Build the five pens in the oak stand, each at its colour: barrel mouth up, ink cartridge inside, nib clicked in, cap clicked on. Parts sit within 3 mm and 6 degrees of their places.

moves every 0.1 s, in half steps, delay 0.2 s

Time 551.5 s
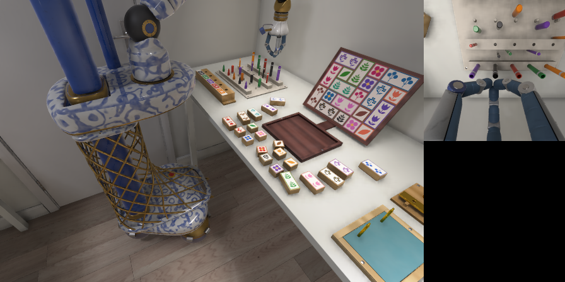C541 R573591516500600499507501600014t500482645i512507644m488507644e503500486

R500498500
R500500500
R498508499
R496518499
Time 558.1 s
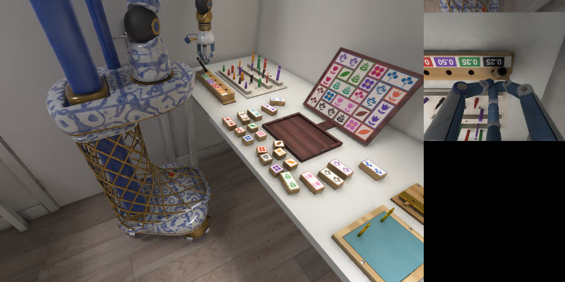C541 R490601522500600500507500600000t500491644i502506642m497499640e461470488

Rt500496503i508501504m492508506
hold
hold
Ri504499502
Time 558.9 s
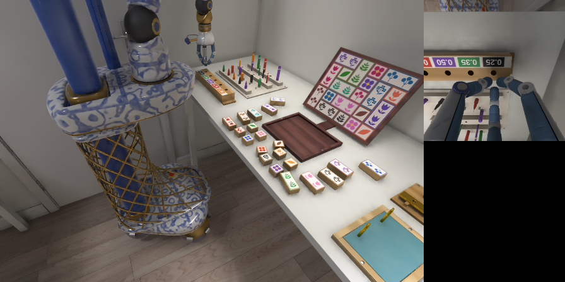C541 R490601522500600500507500600010t500487647i511507647m489507646e461470487

hold
hold
hold
hold
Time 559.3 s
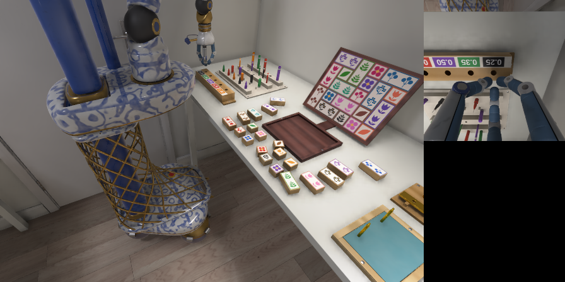C541 R490601522500600500507500600010t500487647i511506647m489507646e461470487

hold
hold
hold
hold
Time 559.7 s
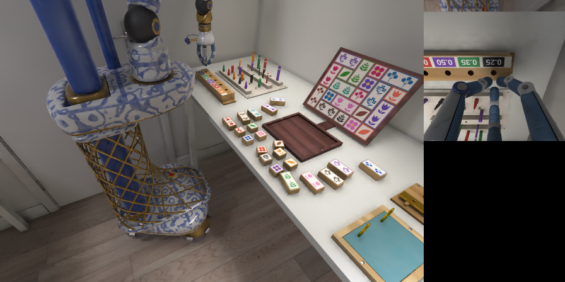C541 R490601522500600500507500600010t500487647i511506647m489507646e461470487

hold
hold
hold
E512504
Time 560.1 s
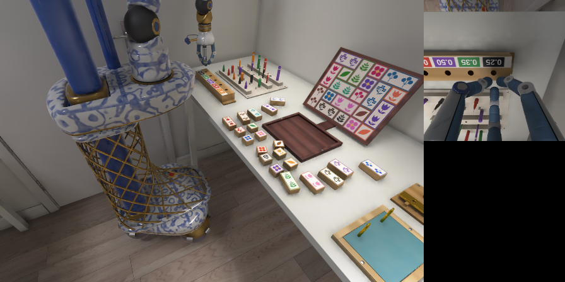C541 R490601522500600500507500600010t500487647i511506647m489507646e461470487

E536513
E570525
E603537
E630546
E645552
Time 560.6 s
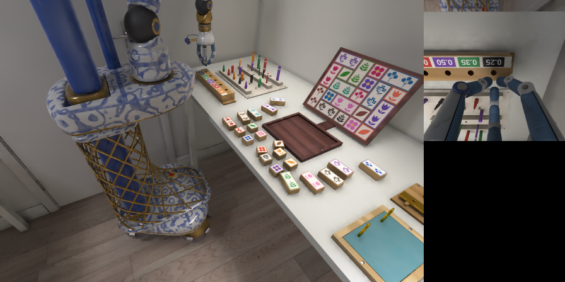C541 R490601522500600500507500600010t500487647i511506647m489507646e461470488

E649553
E639550
E618542
E586531
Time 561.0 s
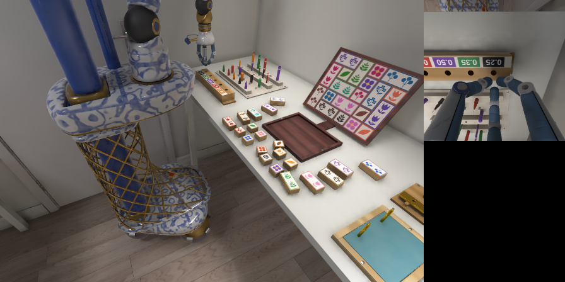C541 R490601522500600500507500600010t500487647i511506647m489507646e461470487

hold
hold
hold
hold
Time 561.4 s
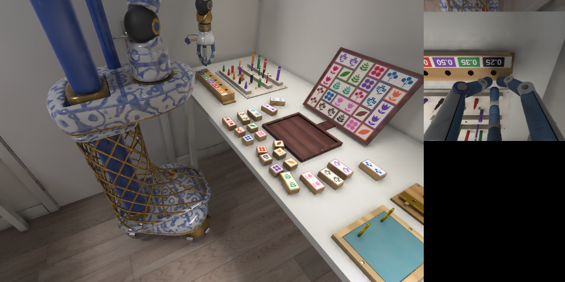C541 R490601522500600500507500600010t500487647i511506647m489507646e461470488

hold
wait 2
B499500500
B493500500
B500500500
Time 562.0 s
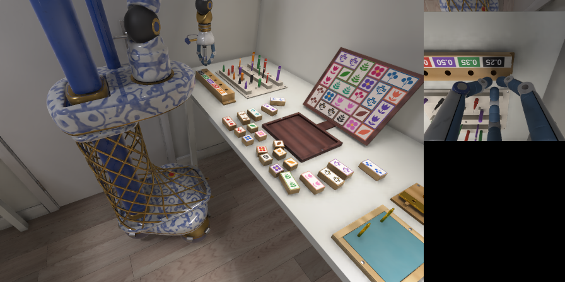C541 R490601522500600500507500600010t500487647i511506647m489507646e461470487

hold
hold
hold
hold
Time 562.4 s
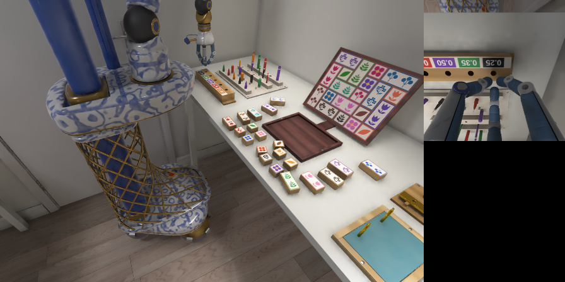C541 R490602522500600500507500600010t500487647i511506647m489507647e461470488

hold
hold
hold
hold
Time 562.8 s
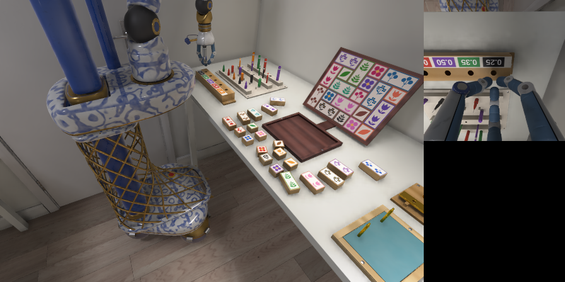C541 R490601522500600500507500600010t500487647i511506647m489507647e461470487

hold
hold
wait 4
B498500500
B491500500
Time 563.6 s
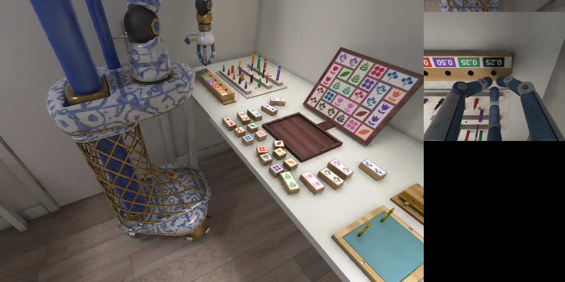C541 R490601522500600500507500600010t500487647i511506647m489507647e461470487

B480500500
B468500499
B457499499
B448499499
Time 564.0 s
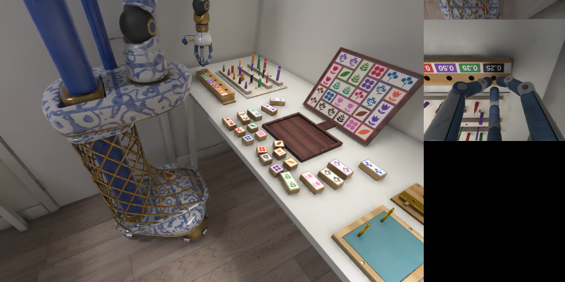C541 R483601518500600500507500600010t500487647i511506647m489507647e455470484

B441499500
B436500499
B432499499
B431499499
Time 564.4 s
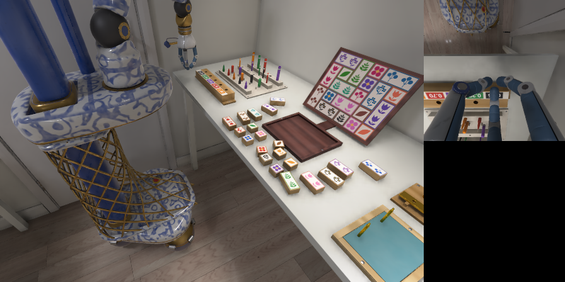C541 R465601509500600500507500600010t500487647i511506647m489507647e439470477

B432499499
B435500499
B439499499
B446499499
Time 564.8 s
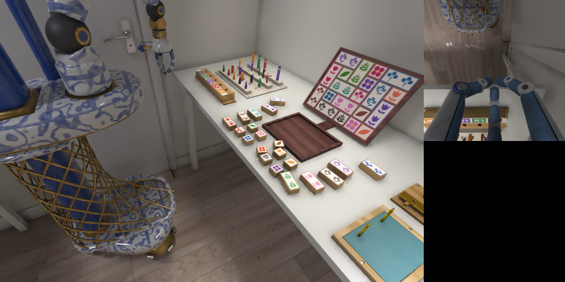C541 R436601495500600500508500600010t500487647i511506647m489507647e408470461

B455499499
B465500500
B475500500
B487500500
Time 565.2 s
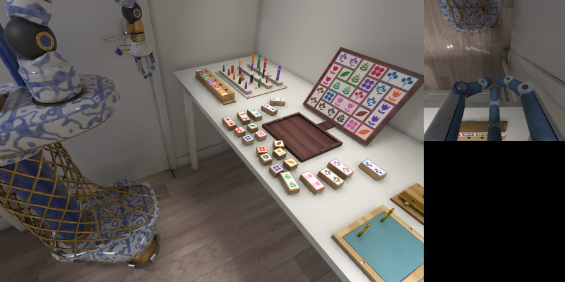C541 R420601487501600500508500600010t500487647i511506647m489507647e393470454

hold
hold
hold
hold
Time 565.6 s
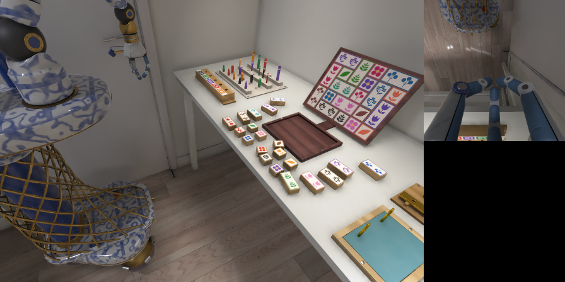C541 R416601485500600500508500600010t500487647i511506647m489507647e387470451

hold
hold
hold
R500504500
R500510500e500510500
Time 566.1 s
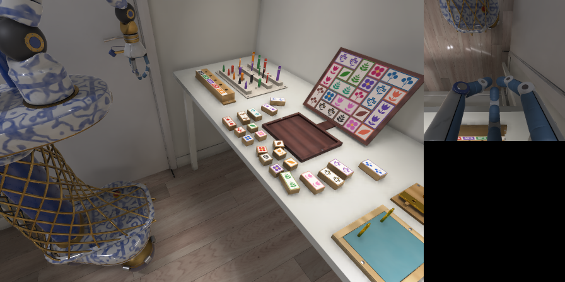C541 R416601485500600500508500600010t500487647i511506647m489507647e387470451

R500516500e500518498
R500522498e498524498
R500528500e500530498
R500536500e500538500
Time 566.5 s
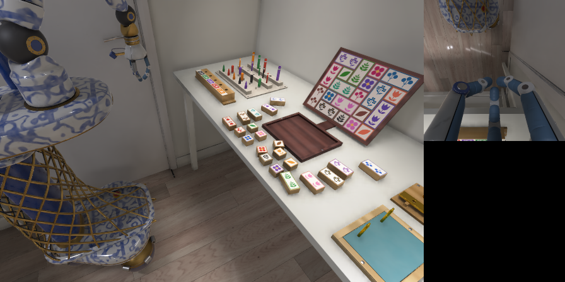C541 R416604485500600500508500600010t500487647i511506647m489507647e387474451

R500542500e500542500
R500548500e502546504
R500554500e505548506
R500550500e502546504
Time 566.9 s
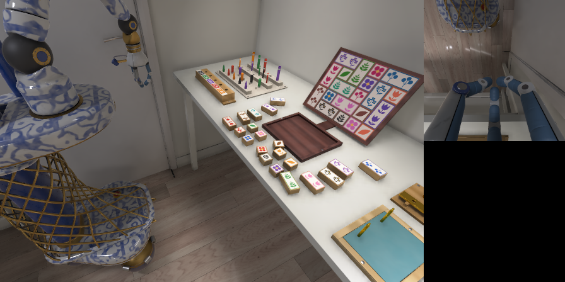C541 R416613485500600500508500600010t500487647i511506647m489507647e388482451

R500546500e500544502
R500540500e500542500
R500540500e500540500
R500538500e500540498
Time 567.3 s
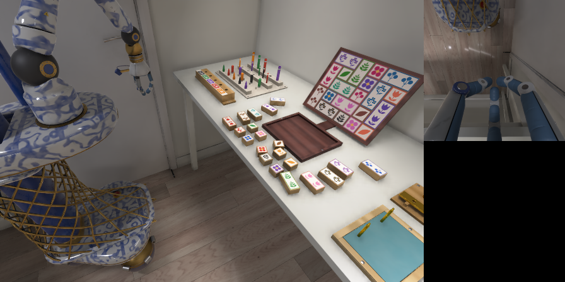C541 R416624485500600500508500600010t500487647i511506647m489507647e388492452

R500540500e500542498
R500542500e500544500
R500542498e500542500
R500540498e498540498
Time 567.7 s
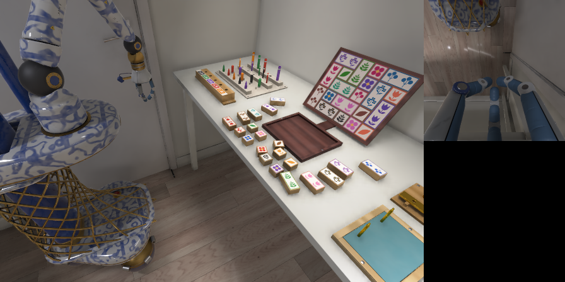C541 R416632485500600500508500600010t500487647i511506647m489507647e388501452

R500542500e500542500
R500542500e500542500
R502540500e500542500
R500538500e500540498
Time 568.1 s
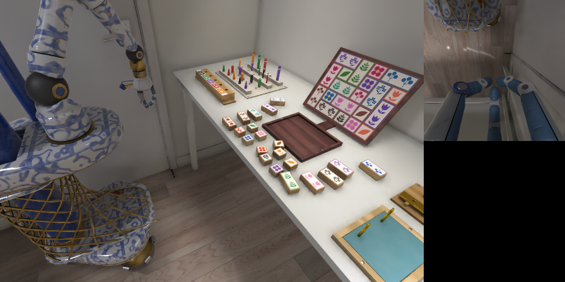C541 R416641485500600500508500600010t500487647i511506647m489507647e388510452

R500540500e500542500
R500544500e500544502
R500544500e500544502
R500542500e500542500
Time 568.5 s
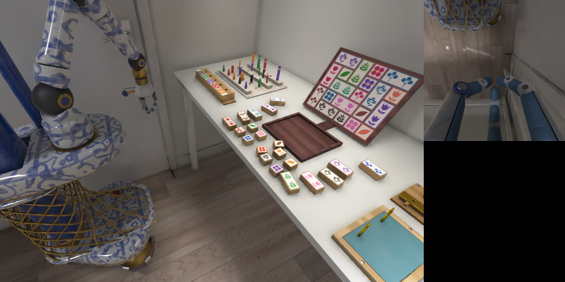C541 R416650485500600500508500600010t500487647i511506647m489507647e388518452

R500540500e500542498
R500544500e500544500
R500542500e500544500
R500540500e500542498
